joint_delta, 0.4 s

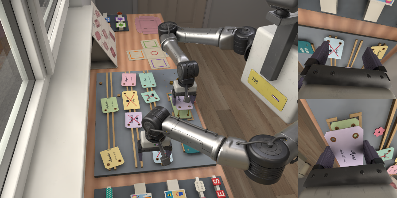R joints 75 52 -85 137 -101 92 8, 351 -190 86, 0 0 -100, 97 -24 0, 75. L joints 92 18 -98 76 94 -83 -47, 603 59 115, 0 0 -100, 96 -26 0, 88. Torso joints 297. Base. Camera 862 577 894, -30 -68 -66, -92 38 3

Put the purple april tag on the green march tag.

R492497495497488496505494
